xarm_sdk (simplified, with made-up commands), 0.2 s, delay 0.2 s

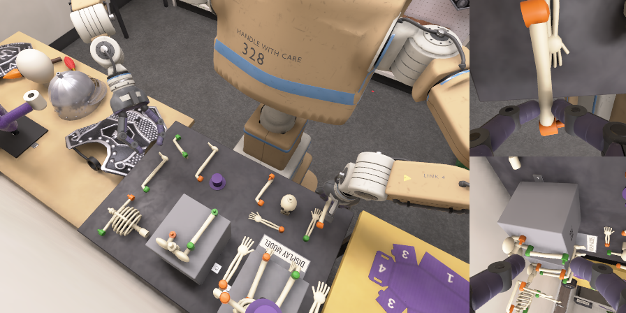R 394 -197 237, 40 65 -65, -92 27 -29, 40, tips 0 -29 146, 0 28 147. L 205 272 65, -21 -6 -98, 2 -100 6, 8, tips 0 11 146, 0 -14 146. Base. Camera 610 195 832, -43 -27 -86, -52 85 0
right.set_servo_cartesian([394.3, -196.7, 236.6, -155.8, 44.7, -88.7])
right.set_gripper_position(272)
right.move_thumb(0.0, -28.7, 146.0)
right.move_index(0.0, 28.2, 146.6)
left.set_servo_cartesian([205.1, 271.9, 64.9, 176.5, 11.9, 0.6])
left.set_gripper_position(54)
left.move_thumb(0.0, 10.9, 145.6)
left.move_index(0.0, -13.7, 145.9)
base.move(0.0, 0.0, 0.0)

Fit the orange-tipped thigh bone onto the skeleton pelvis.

right.set_servo_cartesian([401.2, -135.0, 219.6, -137.4, 30.8, -58.4])
right.set_gripper_position(271)
right.move_thumb(0.0, -28.6, 145.9)
right.move_index(0.0, 28.4, 146.6)
left.set_servo_cartesian([231.2, 189.0, 116.7, 166.1, 14.3, 0.9])
left.set_gripper_position(0)
left.move_thumb(0.0, 2.9, 141.6)
left.move_index(0.0, -1.8, 140.8)
base.move(-0.1, 0.0, 0.0)
